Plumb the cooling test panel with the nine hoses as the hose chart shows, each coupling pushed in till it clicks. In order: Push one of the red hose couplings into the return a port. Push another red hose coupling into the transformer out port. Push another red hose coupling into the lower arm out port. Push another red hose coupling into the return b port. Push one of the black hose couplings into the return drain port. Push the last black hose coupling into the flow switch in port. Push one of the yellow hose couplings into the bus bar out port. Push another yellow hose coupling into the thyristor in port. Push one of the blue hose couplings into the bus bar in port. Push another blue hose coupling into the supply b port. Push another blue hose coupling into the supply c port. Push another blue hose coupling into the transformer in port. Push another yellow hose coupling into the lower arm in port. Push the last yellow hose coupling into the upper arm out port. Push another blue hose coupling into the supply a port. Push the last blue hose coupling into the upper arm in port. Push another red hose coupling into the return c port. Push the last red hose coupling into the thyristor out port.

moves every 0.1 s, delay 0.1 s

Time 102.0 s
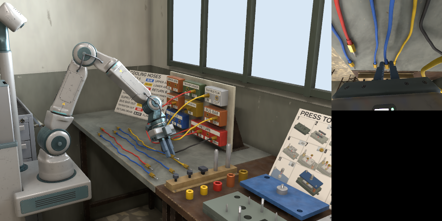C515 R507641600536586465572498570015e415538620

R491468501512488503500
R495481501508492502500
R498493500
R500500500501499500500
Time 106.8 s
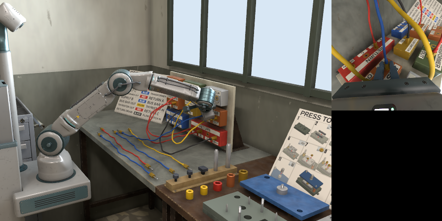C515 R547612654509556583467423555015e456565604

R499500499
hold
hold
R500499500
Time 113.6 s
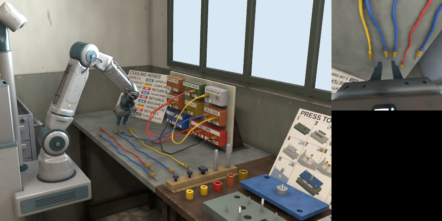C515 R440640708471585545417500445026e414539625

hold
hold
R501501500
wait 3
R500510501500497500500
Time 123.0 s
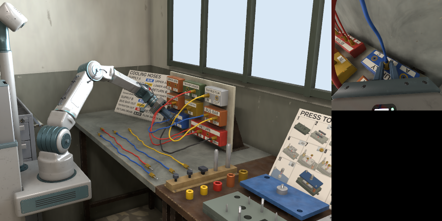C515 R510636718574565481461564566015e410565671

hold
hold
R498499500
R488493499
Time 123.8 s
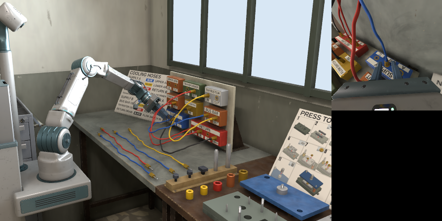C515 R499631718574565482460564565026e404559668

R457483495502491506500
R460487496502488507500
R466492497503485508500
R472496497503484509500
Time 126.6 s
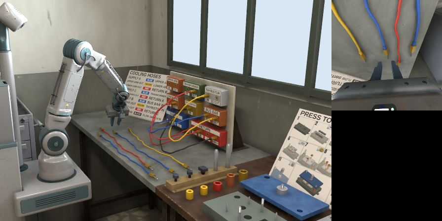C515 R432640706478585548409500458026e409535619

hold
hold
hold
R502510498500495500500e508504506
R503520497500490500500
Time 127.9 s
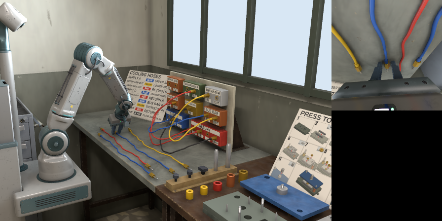C515 R433652705472585545415500448026e419540624

hold
hold
hold
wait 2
R500484500499501500500
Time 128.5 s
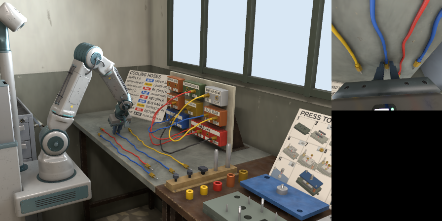C515 R434652705473585545415500448015e419540624

R502468498499503501500
R508463494499508502500
R514470490499515503500
R518478489498518504500
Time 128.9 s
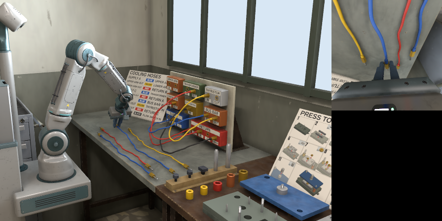C515 R436640703475585546411498455015e412537620

R519484488498519504500
R520488488499519504500
R518490488499518504500
R511493492499512502500
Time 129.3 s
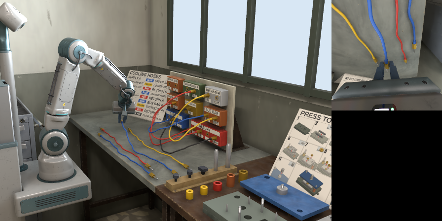C515 R443634698483585551402492481015e405534616

hold
hold
hold
R508495495501508502500
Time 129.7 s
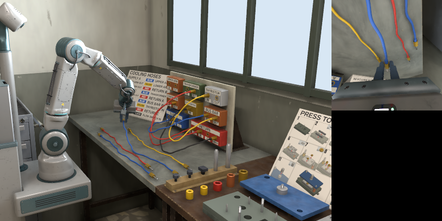C515 R445632697486585551401490488015e403533615

R515491489501516503500
R519489486501520504500
R519489487500519504500
R520489488500519504500
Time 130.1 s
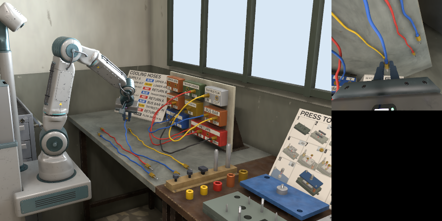C515 R451629693493584555401486510015e400532613

R519489487501519504500
R519489487502520504500
R519489487501519504500
R520489487501519504500
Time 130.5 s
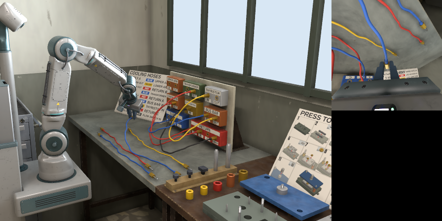C515 R459625688504583556409480536015e396532610

R520489487502519504500
R520489487503520503500
R520489487502520503500
R521491488502519503500
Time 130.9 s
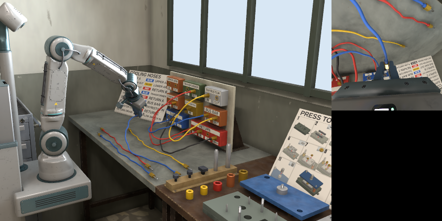C515 R467620682515581556424474559015e393531609

R524493491503519503500
R529498496503519503500
R533503501503518502500
R535512512502513501500
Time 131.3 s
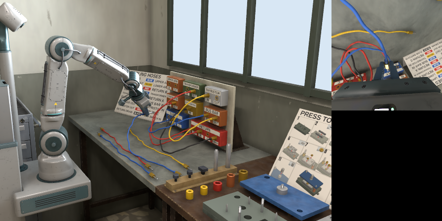C515 R478618679526580554443468576015e394531608

R534520521502508500500
R532525528501503500500
R529525528
R525523526
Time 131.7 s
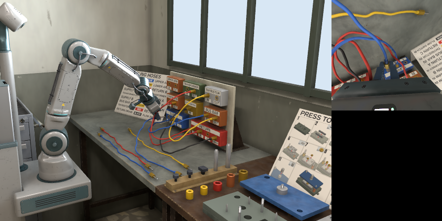C515 R492626688531580552452466581015e409535614

R522520523
R521519521
R520517519
R512511513
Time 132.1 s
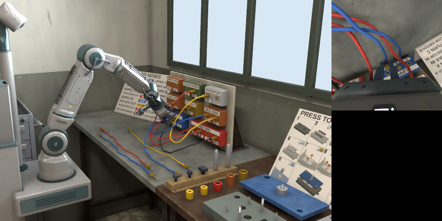C515 R501635697531579552451466580015e422541621

R504504505
hold
hold
R507500503
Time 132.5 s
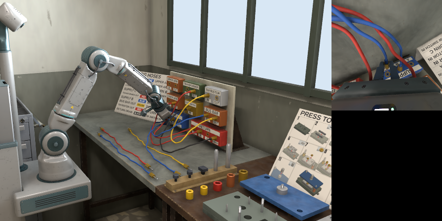C515 R503637700531579552451466580015e426543624

R514500505
R516500507
R513500508
R513499508500500500500
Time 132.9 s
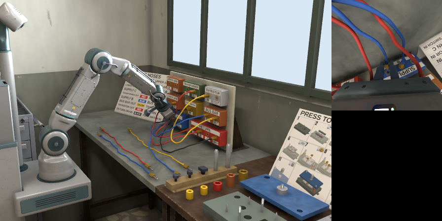C515 R508637702531579552451466580015e429545626

R514500508
R515499509
R516500510
R517500510
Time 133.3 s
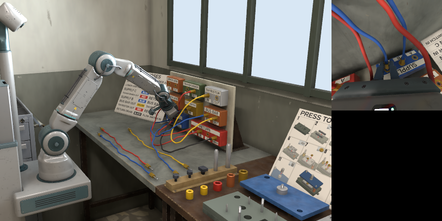C515 R514636705530580552451466580015e432548629

R516500510
R512500508
R508500505
R504500502
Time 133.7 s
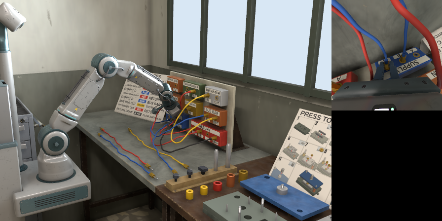C515 R516636707529580552451466580015e435551631

R499500500
R498500499
hold
hold
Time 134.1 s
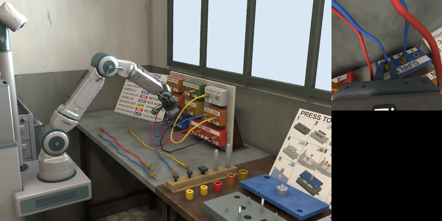C515 R516636707531579552451466580015e434550631

R499500499500500500515
R499500499500500500511
hold
hold
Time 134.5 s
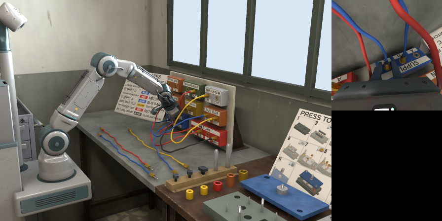C515 R516636706531579552451466580026e434550630

R499498499
R492491491
R484482482
R478476476
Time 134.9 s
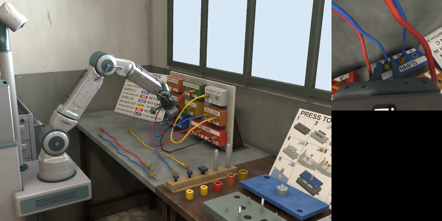C515 R514634704531579552451466580026e433549629

R475475475
R472476474
R468476471
R466476469
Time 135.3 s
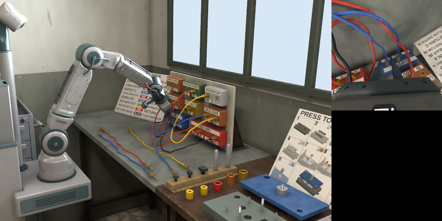C515 R503624694531579553451466580026e421540621

R465477468
R464477469
R464477469
R464476468
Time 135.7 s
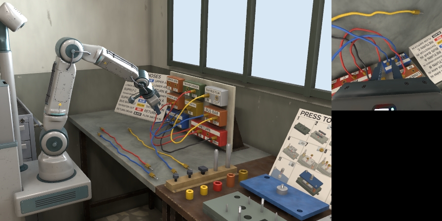C515 R489614681531579553451466580026e403533611

R466476467499500501500
R473474463498501503500
R483473459496502505500
R502473456494503508500
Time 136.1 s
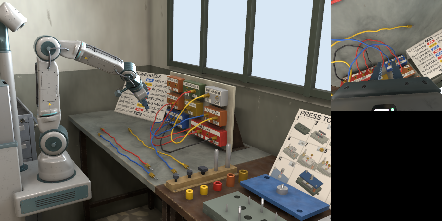C515 R476604666530581551453466581026e383530604

R518474456492504511500
R530478455492506513500
R535481455492507512500
R538489456493510510500
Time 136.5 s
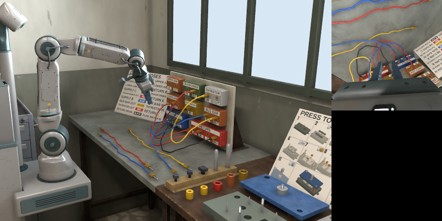C515 R483594648521589541463468587026e384530604

R541499458494513507500
R542509460496515503500
R543516461497517499500
R543523463496518496500
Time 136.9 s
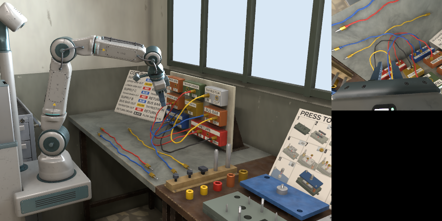C515 R500594631520593531483472595026e400532605

R541528466496519495500
R540531468496519494500
R539532469496519493500
R539533469496518492500
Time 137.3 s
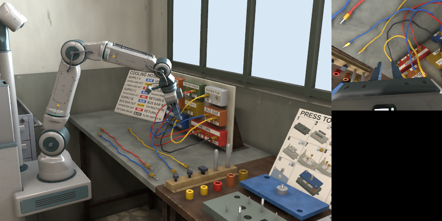C515 R517606616532593519507478597026e410534605

R538533470495518492500
R535532471495519492500
R532531472494519493500
R526528473494519494500
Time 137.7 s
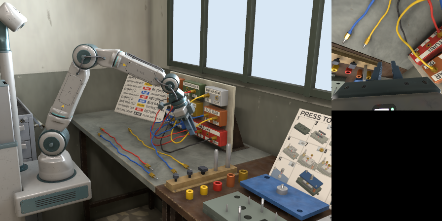C515 R532619604544590503531482593026e421538606

R520525475494519495500
R512520478494519496500
R504516481494519497500
R494511484494519499500
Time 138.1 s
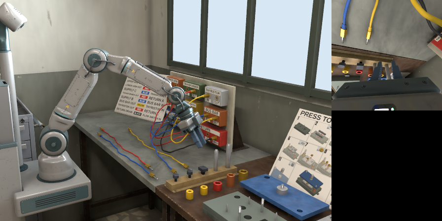C515 R539629593547586483554487583026e430544612

R485507487494520500500
R474502490495520501500
R466498494496520502500
R459495495497520503500
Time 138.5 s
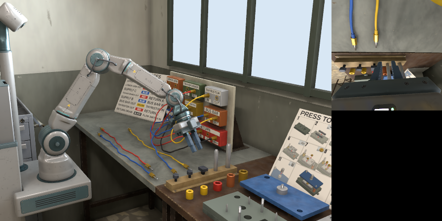C515 R534632589541585466573492568026e431546623

R457496496497520503500
R458503492498519504500
R462512489499516504500
R475523484499510503500
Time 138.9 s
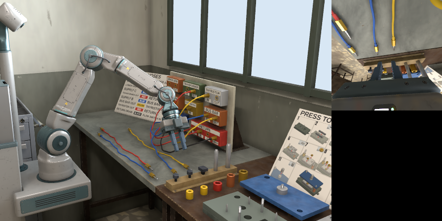C515 R515631586524585453590498543026e423543629

R489528483
R498521488
hold
hold
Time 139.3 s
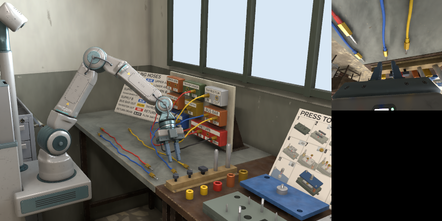C515 R510640580520585451593500538026e426545631

R500500500
R500502500
R499510500
R499519501
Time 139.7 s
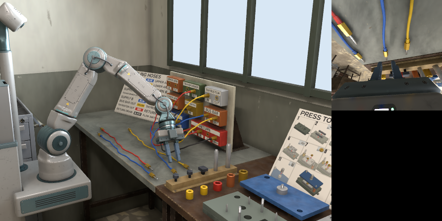C515 R510641580520585451593500538026e426545631

R499522501
R499519501500499500500
R499515500
R499513500
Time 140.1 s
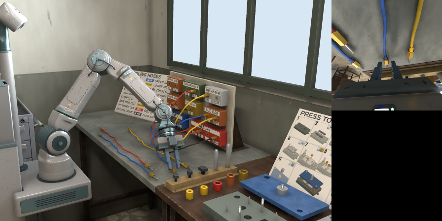C515 R510649581520585451592500538026e430548633

R500508500
R500503500
hold
R500502500500500500474
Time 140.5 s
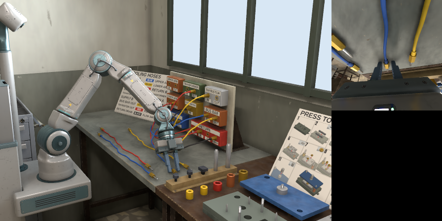C515 R510651581521585451592500539026e431549634

hold
hold
hold
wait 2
R501484500
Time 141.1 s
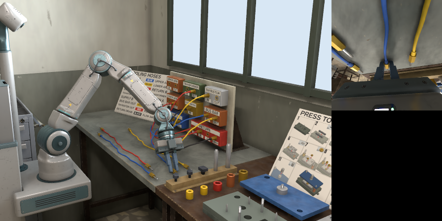C515 R510651581521585451592500539015e431549634

R502467503500499500500
R505455511500494500500
R508455521501488501500
R512457530501484501500
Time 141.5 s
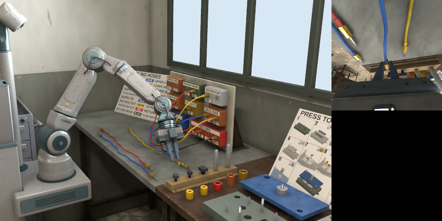C515 R511638584523585453590500544015e425545631

R512461532501483501500
R509476523501488500500
hold
hold
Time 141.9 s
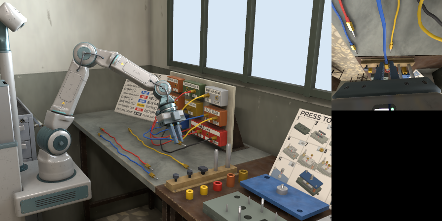C515 R515625594531586459580500560015e416539626

hold
hold
hold
R505485515500492501500
R511469531500484502500
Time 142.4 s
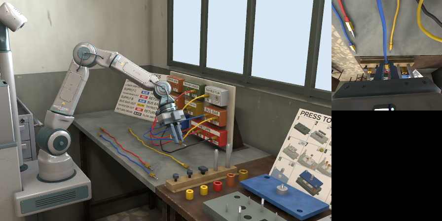C515 R515625594531586460579500561015e416539626

R513460539501480502500
R514461538501480501500
R514461538501480501500
R514461539501480502500
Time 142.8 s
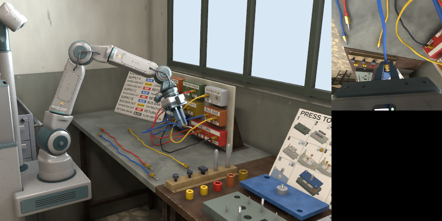C515 R521609610540587470559501581015e412537623

R514461538501479502500
R513462538501479501500
R510463538501480501500
R508466539501480501500
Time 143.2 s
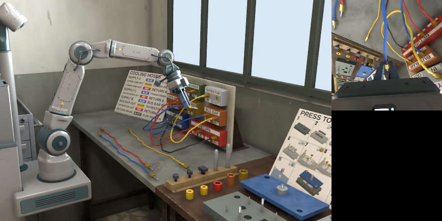C515 R526593626544588484533501594015e413537622

R504469539501480501500
R500472539501480500500
R495476540500480500500
R490481540500480500500
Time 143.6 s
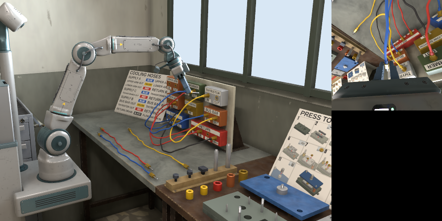C515 R527580642546589497505500600015e415538622

R482487541501480499500
R474493541501480498500
R466500541501480497500
R462505541501480497500
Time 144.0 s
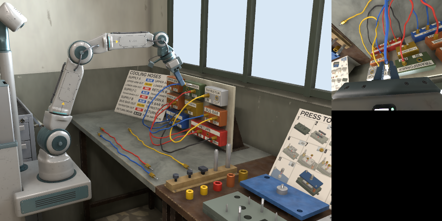C515 R518576659547588511476500597015e411536622

R464510541501481497500
R471514540502483497500
R488519536501488498500
R505521529501492499500
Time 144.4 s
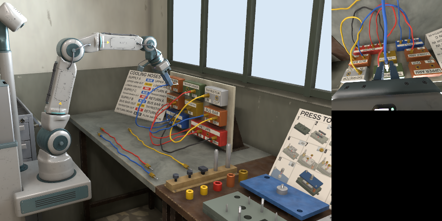C515 R505581676546585525452500588015e402533618

R518522523
R522520516
R515512508
R506504503
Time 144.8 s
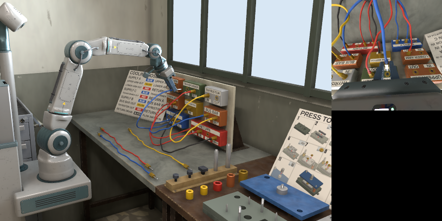C515 R512589685545585527448500586015e408536624

hold
hold
hold
R507499502
R513498506
